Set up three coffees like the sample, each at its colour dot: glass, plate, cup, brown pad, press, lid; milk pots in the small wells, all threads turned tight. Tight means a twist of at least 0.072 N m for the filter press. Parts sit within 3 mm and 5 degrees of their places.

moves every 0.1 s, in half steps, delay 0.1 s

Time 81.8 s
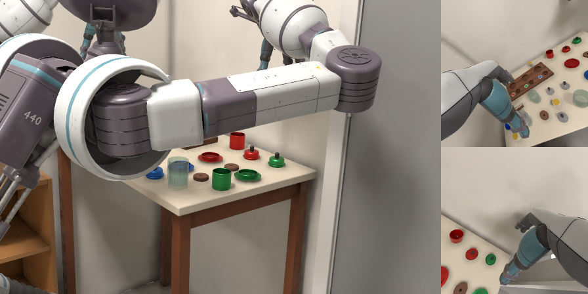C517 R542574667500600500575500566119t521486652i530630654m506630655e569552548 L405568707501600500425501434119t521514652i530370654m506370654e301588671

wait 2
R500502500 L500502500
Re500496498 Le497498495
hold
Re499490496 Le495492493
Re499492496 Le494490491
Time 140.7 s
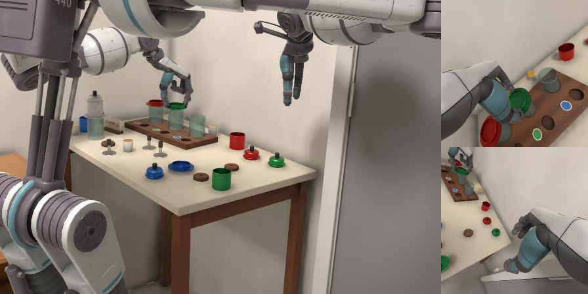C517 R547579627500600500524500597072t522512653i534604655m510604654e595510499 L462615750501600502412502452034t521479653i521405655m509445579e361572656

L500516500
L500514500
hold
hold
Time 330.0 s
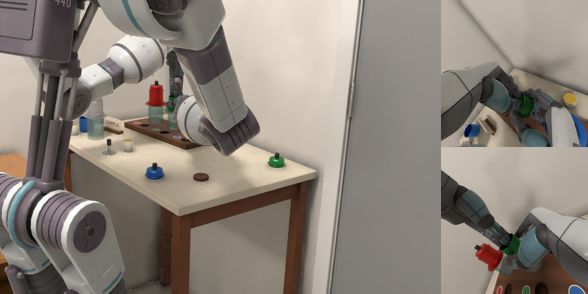C517 R462615748439524575577500563030t522522653i523589655m509556579e507590582 L462605748499600499506500400002t522453653i534431655m509430654e391589644

L497504504499616496500
L497502504499610496500t500488496
L497502506497604495500
L499502506497602495500
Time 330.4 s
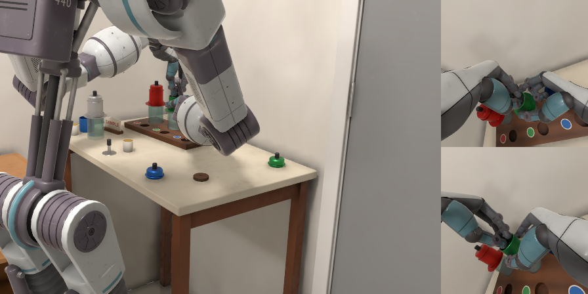C517 R462615748439524575577500563030t522522653i523589655m509556579e507590582 L461605749498600501434499425001t523452653i534431655m509432654e372584648

L499502506497602495500
L501502506499580496500
L501500504498542498500
hold
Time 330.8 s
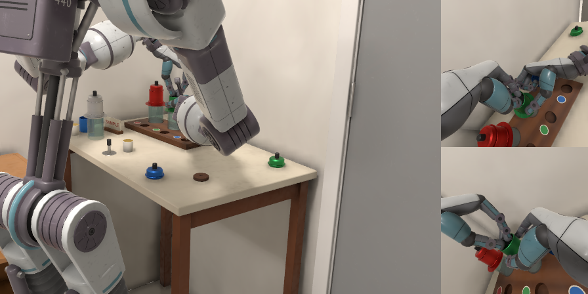C517 R463615748439524575578500563030t522522653i523589655m509556579e507590582 L461605750500600501403500476000t526452653i534430655m508434653e371574657

hold
R498504500
Lt497490496
L498502500t496494497i499503498m500499499
L496502499t496502500i499498499m500494501
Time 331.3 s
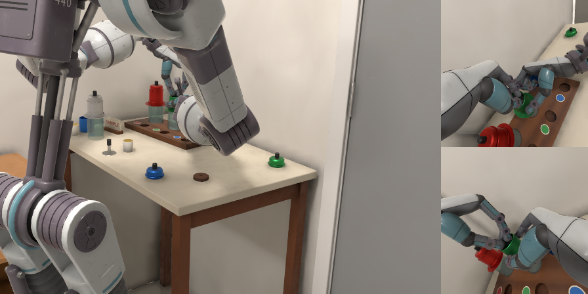C517 R463615748439524575578500563030t522522653i523589655m509556579e507590582 L461605749500600500403500478000t526452652i534430655m508433653e372573657

Rt499513498 L496498499t495507501i500495500m501492502
L498494500500492500500t495508501i499496500m501492502e506512491
L500490498500456500500t498507501m501493501e510542469
L502488498500420502500m500497500e506558454
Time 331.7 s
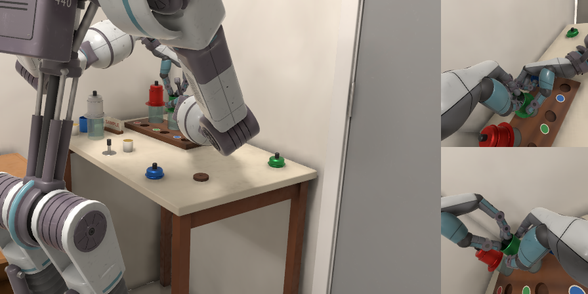C517 R462615748439524575577500563030t522522653i523589655m509556579e506590582 L460604749500600500406500467014t521459653i533425655m509425655e373576655

L502488498500400500500t500501500m500499500e507558452
L502486500502394500500m500501500e520548459
L504492499502390500500e544544461
L506492499502384502500
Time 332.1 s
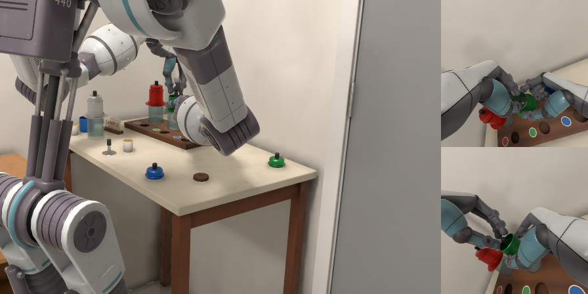C517 R462615748439524575577500563030t522522653i523589655m509556579e507590582 L460602749501600499442499418015t521460653i533425655m509424654e374584648

L506492499504400503500
L504494501504442503500
hold
hold
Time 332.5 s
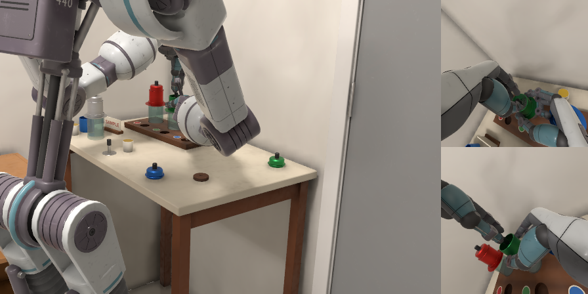C517 R463615748438524575577500563030t522522653i523589655m509556579e507590582 L461600749501600500494500400015t521460653i533425655m509424654e387589643

hold
L502502500500500502500
Lt500504501i500493502m499503498
Lt499520503i498476504m498516484
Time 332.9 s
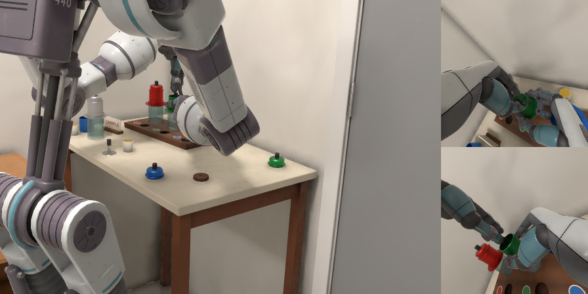C517 R462615748439524575577500563030t522522653i523589655m509556579e507590582 L461600749500600500494500400015t521460653i533424655m509424654e387589644

Lt500539502i495460502m498522463
Lt500546499i490457497m500517451
Lt501535496i492469494m501505461
L500500500t500519496i493485495m501501478
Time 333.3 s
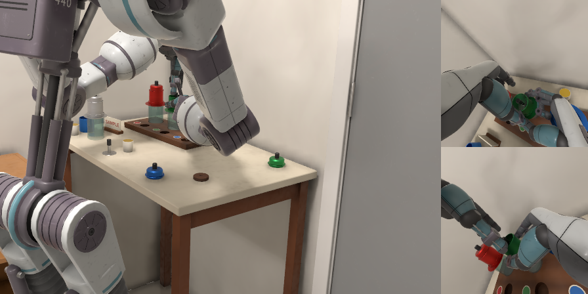C517 R462615748439524575577500563030t522522653i523589655m509556579e507590582 L461600749500600500494500400068t521502655i526380656m507447610e387589644

hold
Lt500503499m500500494
hold
L500498502t501497501i500503500
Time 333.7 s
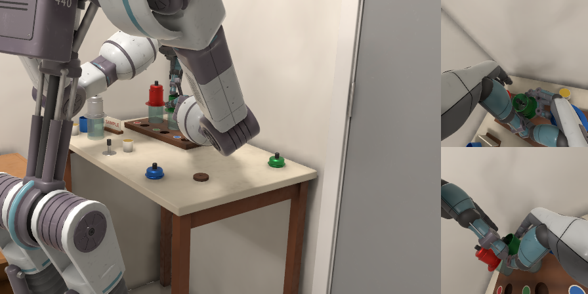C517 R462615748439524575577500563030t522522653i523589655m509556579e507590582 L461600749500600500494500400082t521513652i522375654m508447594e387589644

L500488502500500498500t500493501i500507500
L498480502499498492500t500490501i500509500
L496480501500496480500t500489501i500508499
L494486501500494467500t500489500i500507499
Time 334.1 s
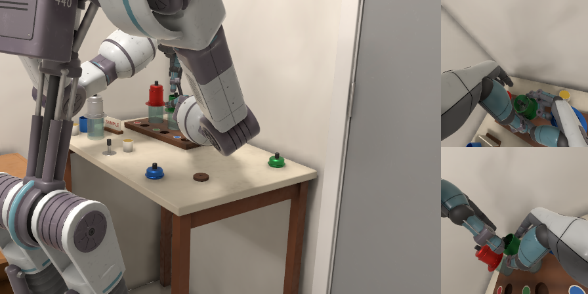C517 R462615748439524575577500563030t522522653i523589655m509556579e507590582 L461598749504600500495500400069t522505653i522385655m508446593e387589644

L490490500501494462500t500489500i500508500
L490492500501494460500t500489500i500510500
L492492501501494460500t500490500i500511500
L491494503501494460500t500490500i500511500
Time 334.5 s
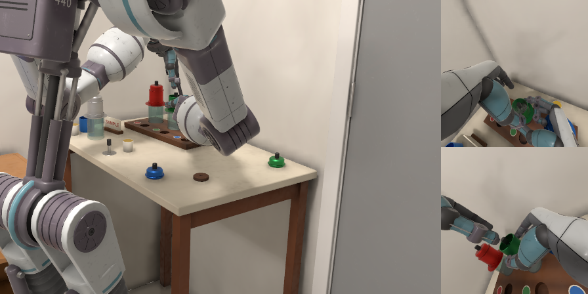C517 R462616748439524575577500563030t522522653i523589655m509556579e507590582 L460595749533594501499502400048t522490653i522398655m508446593e384596636

L489496504501492462500t500490500i500511500
L487504502499492461500t500490500i501511500
L490510500499494459500t500491500i501511500
L492516501501494460500t500490500i501511500
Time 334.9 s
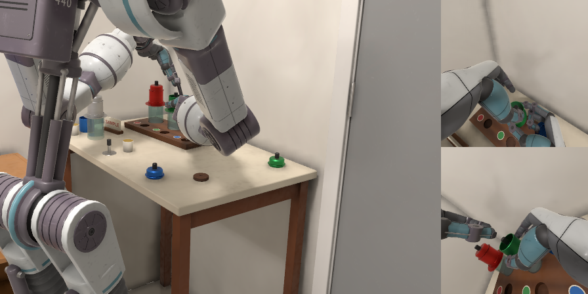C517 R462615748439524575577500563030t522522653i523589655m509556579e507590582 L459594749554584503504501400032t522480654i522409655m508446593e383600630

L494520501501494460500t500490500i500505500
L496520499501492462500t500490500i500505500
L496520499501492462500t500499499
L498522500500494467500t500496499i501509499m500500498
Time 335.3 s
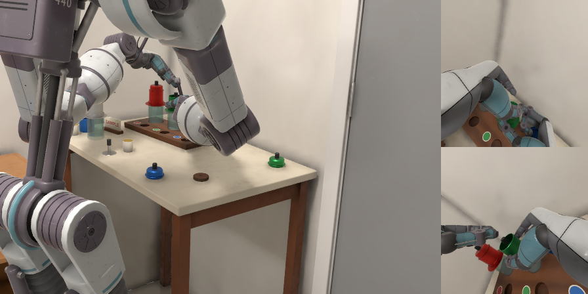C517 R462615748439524575577500563030t522522653i523589655m509556579e507590582 L459597749577564508510500400016t522468653i523418655m508446593e385607618

L498528502502496480500t500498500i500501500m500499500
L500528502t500496500
L500520500t500501500i500498500
Lt500498500i500499500m500500501
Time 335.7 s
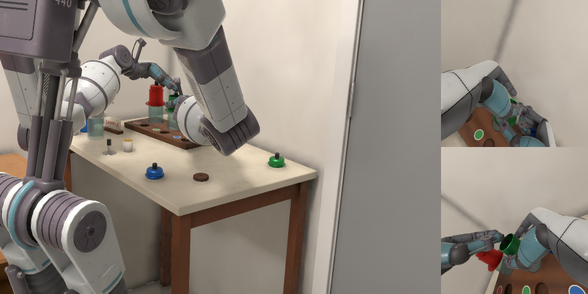C517 R462615748439524575577500563030t522522653i523589655m509556579e507590582 L459601750582556509511500401013t522466653i523420655m508445592e385609614

hold
hold
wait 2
Rt500514498i501486497 L502510500t499498500i500502500e487498504
L504520501t499496500i500504500e479498504
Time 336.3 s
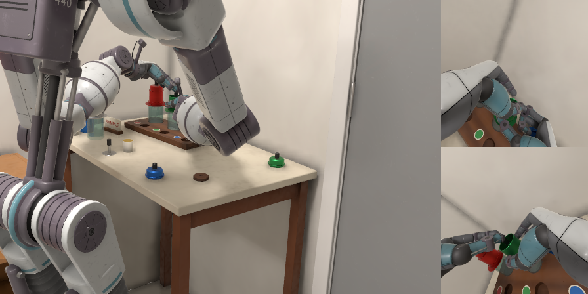C517 R462615748439524575577500563030t522522653i523589655m509556579e507590582 L459601750582556509511500401011t522464653i523420655m508445593e385610614

L504526503t499496500i500505500
L504522503t500496500i500505500
L502516500t500496500i500505500
Lt500501500i500505500
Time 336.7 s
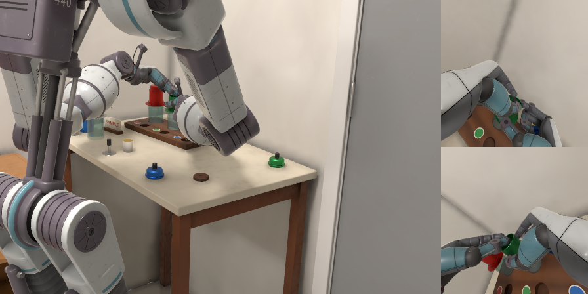C517 R462615748439524575577500563030t522522653i522589654m509556579e507590582 L460606750582557509511500401005t521460653i524425655m508445593e382609614

L500504500i501505500
Lt500499500i500501500
Lt501485496i502513495m500500498
Lt503471490i505526489m500501496
Lt503467487i506530486
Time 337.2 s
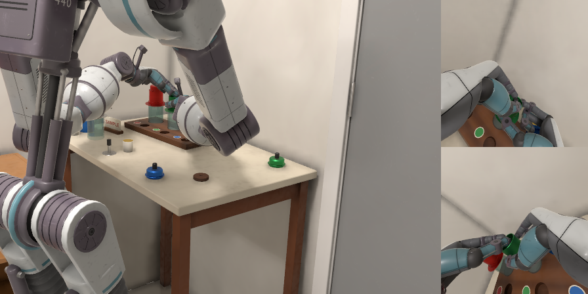C517 R462615748439524575577500563030t522522653i522589654m509556579e507590582 L460606750582557509511500401002t522459653i524429655m508445593e382610613

L500500502498502500500t502475491i505524490m500500496
L499500504498512500500t501482494i503517493m500500496
L501500506500522500500m501500496
L496506511500530500500t503483494i495510495m501500496
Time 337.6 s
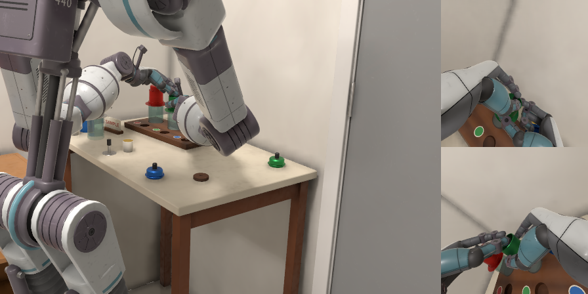C517 R462615748439524575577500563030t523522653i522589654m509556579e506590582 L460606749582556506508499400000t521453652i534439652m508446588e381609615

L494512511500536502500t504481492i500512494m500500496
L494512513500538502500t506477490i502515492m500500496
L493512515498538502500t506473488i502518490m500500496
L495514515498538500500t508469486i504520488m500499497
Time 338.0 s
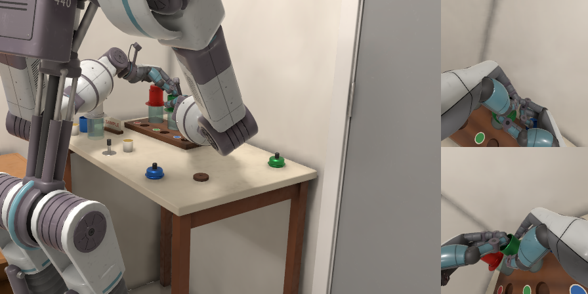C517 R462615748439524575577500563030t522522653i522589654m509556579e506590582 L461605749582556488485500401000t518453651i527442650m509446582e374603625

L495512515498538500500i503517490m500499498
L496512513500536502500t507469486i503518490m500498498
L496512513500532502500t504504502i497484506m500501513
L494512511500520502500t504504502i497487506
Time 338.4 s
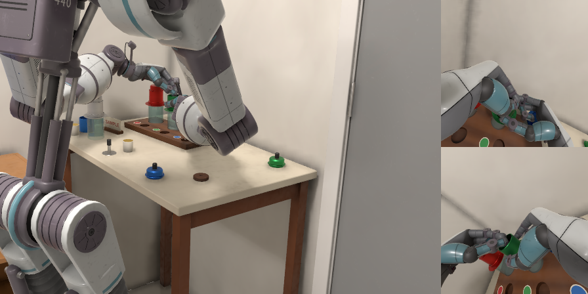C517 R462615748439524575577500563030t522523653i522590655m509556579e506590582 L461605750576556467461500408000t518453651i528446649m509445579e374594637

L494512509i497488506
hold
Li498491505
Lt504484496i500499500m500500498
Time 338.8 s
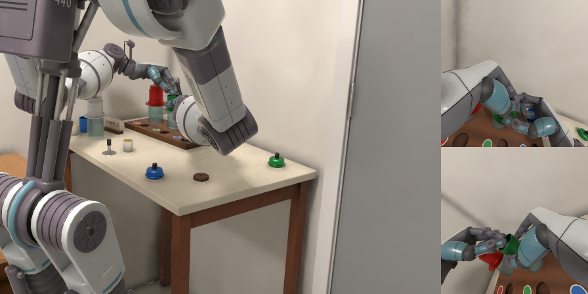C517 R462615748439524575577500563030t522523653i522590655m509556579e506590582 L460605750573556461453500412000t519457653i527445650m509446592e375591642

Lt505477493i501505497m500500497
Lt505484495i500498499m500500498
Rt499513498 L495512505t504500499i497484503m500500501
Lt503510501i496474505m500500503
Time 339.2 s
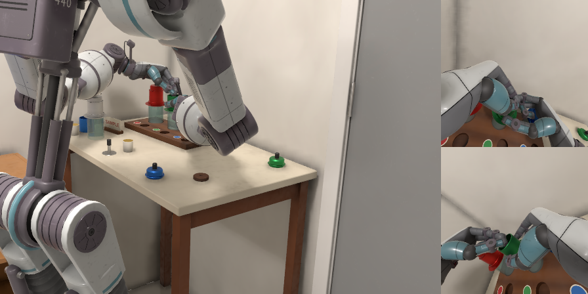C517 R462615748439524575577500563030t522523653i522590655m509556579e506590582 L460605750573556461453500412000t518454652i527446650m509446590e375591642

Lt502513501i496471506
Li495469506
Li495473505
Li499493501
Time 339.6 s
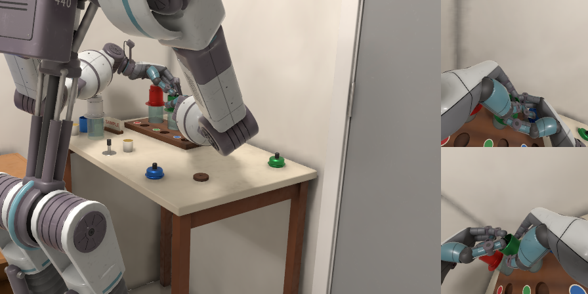C517 R462616748439524575577500563030t522522653i522589654m509556579e506590582 L460606751573556461453500412010t524463653i524420655m509446593e375591642

L500506502500500500500i499498500
L500502500t499497500i501504499
L500498500t499490499i501510498m500500498
L500494500t501481496i503518496m500501496
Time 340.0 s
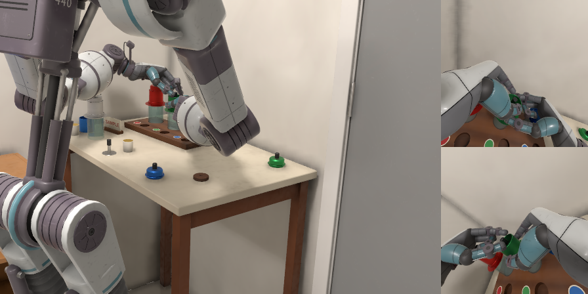C517 R462616748439524575577500563030t522522653i522589654m509556579e507590582 L460606751573556461453500412016t522466653i522414655m509446593e375590642

L500490502500498500500t502472491i504525492
L498490500500486500500t503475491m500500496
L496488497500474500500t500504500i499493502m500499503
L495494493500466500500t498516504i497485506m500500503
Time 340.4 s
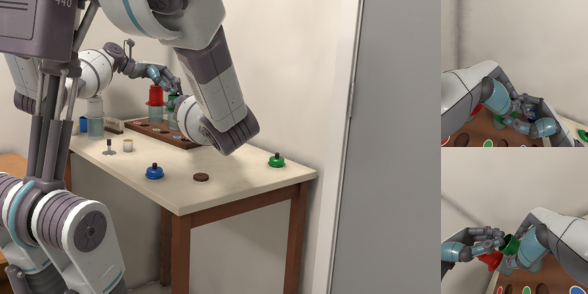C517 R462615748439524575577500563030t522522653i522589654m509556579e507590582 L460604751575556465458499409000t523449649i526433650m509447588e373593638

L497496493500466500500t498515504m500500503
L497500491500466500500i499496501m500499502
L497500493500466500500t500501500
L497500493500466500500
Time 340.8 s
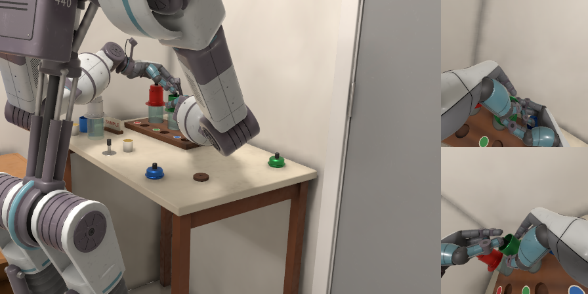C517 R462616748439524575577500563030t522522653i522589654m509556579e507590582 L459602750580557481478499403011t521464653i523419655m509446592e371599630

L499498494500466498500
L499500492500466500500
L499500492500468500500
L501500496502478500500
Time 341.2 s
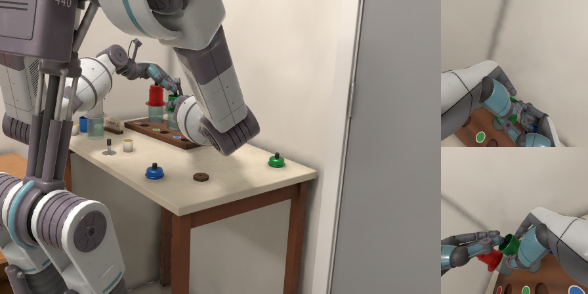C517 R462616748439524575577500563030t522522653i522589654m509556579e507590582 L459602750583556501501499400011t521464653i523419655m509445593e374606620

L500502500
L500502502
hold
hold
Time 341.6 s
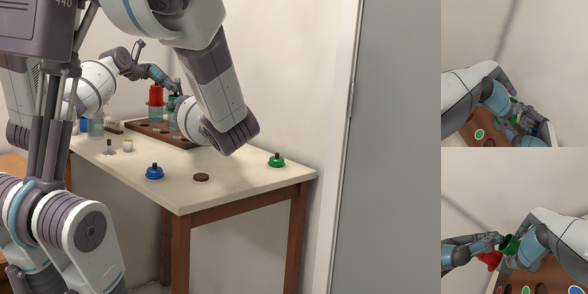C517 R462616748439524575577500563030t522522653i522589654m509556579e507590582 L459602750582556509511500401011t521464653i523419655m509445593e377608616

hold
hold
L500502500
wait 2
Rt500507499i501493499
Rt500499500i500499500
Ri500501500
hold
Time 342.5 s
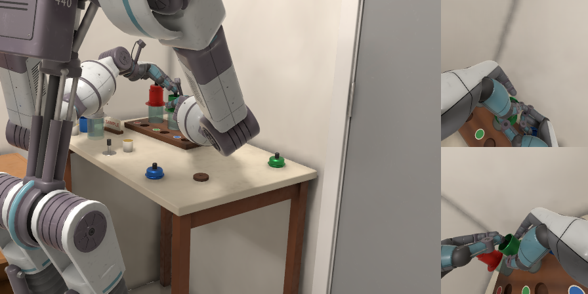C517 R462616748439524575577500563031t522521653i522590654m509556579e507590582 L459602750582556509511500401011t521464653i523419655m509445593e377608616

Rt499500500i500501500
Rt500499500i500501500
Rt500495500i500505500m500500501
Rt500495500i499508500m500499506
Rt500497500i499506500m500498509
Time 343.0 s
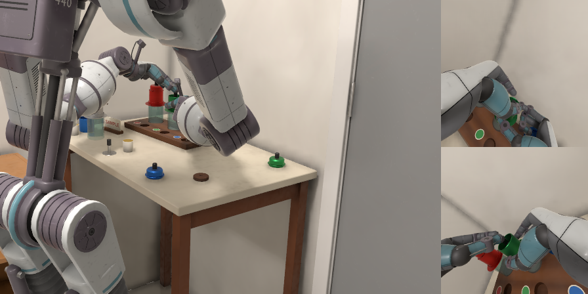C517 R462616748439525575577500563037t522518653i522594655m509556579e507590582 L459602750582556509511500401011t521464653i523419655m509445593e377608616

R500500500t500501500m500498509
Rm500500507
R500498500m500500505
R500498500
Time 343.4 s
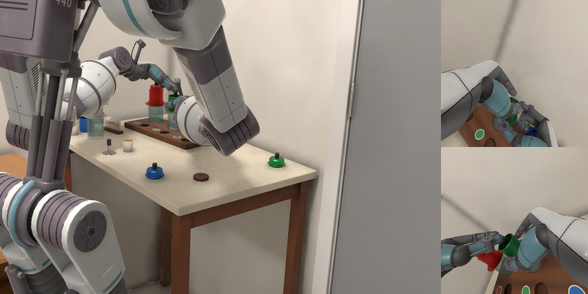C517 R462616748439524575577500563039t522517653i521598654m509554589e507590582 L459602750582556509511500401011t521464653i523419655m509445593e377608616

R500496500m500500502
hold
R500498500
hold
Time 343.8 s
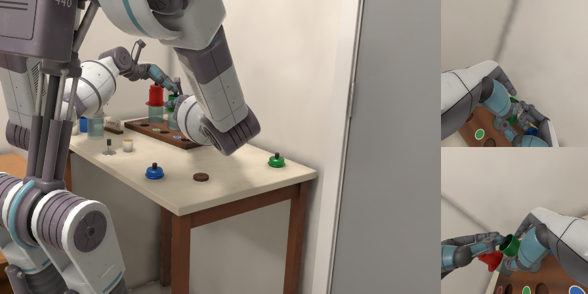C517 R462615748439524575577500563038t522518653i521598654m509554592e507590582 L459602750582556509511500401011t521464653i523419655m509445593e377608616

hold
R500500500t500503500i500496500
Rt500505500i501495500
hold
Rt500504500i501495500
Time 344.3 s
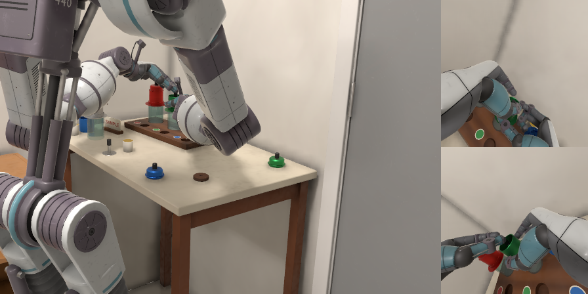C517 R462615748439524575577500563033t522521653i522595655m509554592e507590582 L459602750582556509511500401011t521464653i523419655m509445593e377608616

Rt500504500i500496500
Rt500499500i500496500
Rt500503500
Rt501508499i501493499m500500497
Rt501515498i501488498m500499496
hold
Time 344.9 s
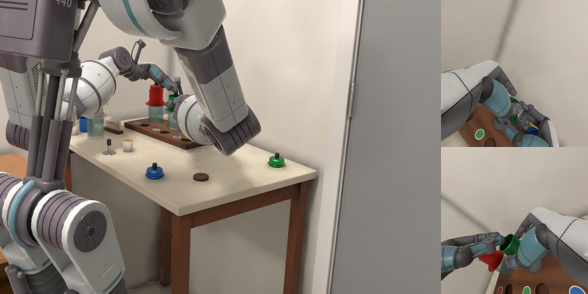C517 R462615748439525575577500563030t522523654i522591655m509554591e507590582 L459602750582556509511500401011t521464653i523419655m509445593e377608616

Rt501516497i502486497m500500496
Rm500500496
Rm500500496
Ri502485498m500500496
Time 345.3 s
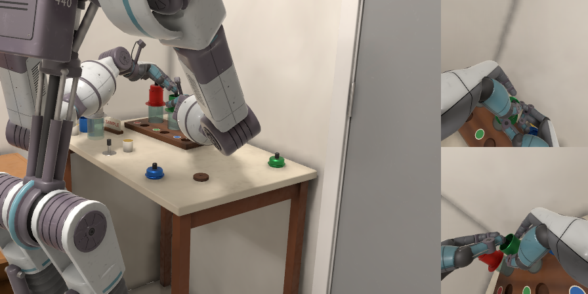C517 R462615748439525575577500563028t522524653i522591654m509554586e507590582 L459602750582556509511500401011t521464653i523419655m509445593e377608616

hold
Rm500500496
R500502500
R500504500
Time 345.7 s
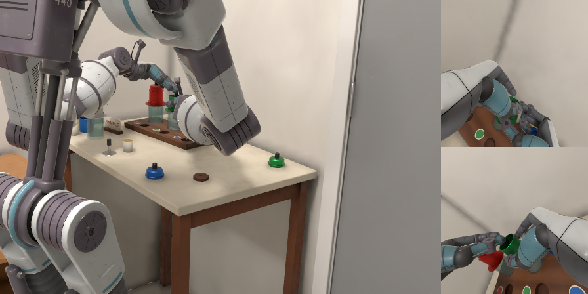C517 R462615748439525575577500563028t522524653i522591655m509554581e507590582 L459602750582556509511500401011t521464653i523419655m509445593e377608616

Rm500501498
R500506500
hold
R500506500m500501499
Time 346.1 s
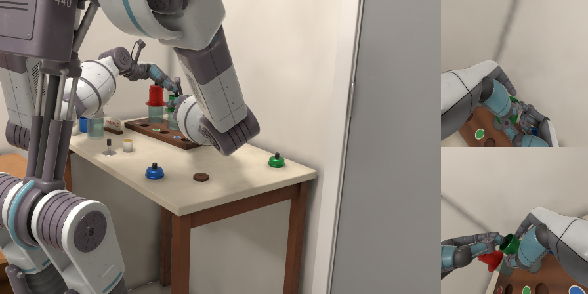C517 R462615748439524575577500563028t522524653i522591655m509555579e507590582 L459602750582556509511500401011t521464653i523419655m509445593e377608616

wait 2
L506508503t500497500i500503500
L507518505t500495500i501505500
L507524507
Rt499514497 L503520507t500496500i501505500
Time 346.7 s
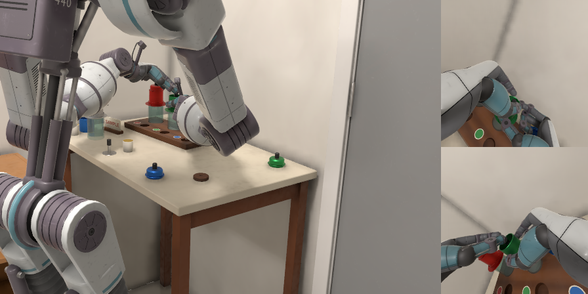C517 R462615748439524575577500563029t523524653i523591655m509555578e506590582 L459604750582556509511500401008t521462653i523422655m509445593e378608616

L502512502t500496500i500505500
L502506500t500501500
Li501505500
Lt500492498i501507498m500500499
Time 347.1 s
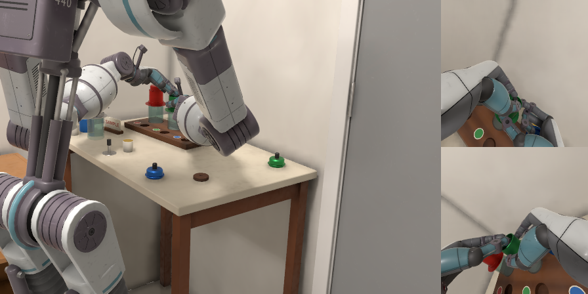C517 R462615748439524575577500563029t522524653i523591655m509555578e506590582 L460606750582556509511500401002t522459654i524427655m509445593e378608615

L500502502t501478493i503519493m500500496
Lt502475492i504521491
Lt502483494i503515494m500500496
L500502502500502500500t502483494i503515494m500500496
